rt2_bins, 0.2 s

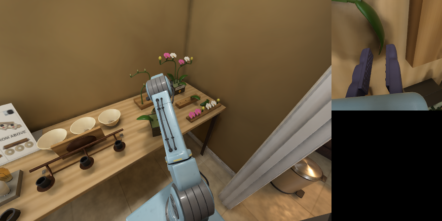R 699 -260 77, 34 12 -93, 92 16 35, 20. Camera 10 136 695, 61 -43 -66, -58 -82 0

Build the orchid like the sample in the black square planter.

0 129 128 128 128 128 128 183
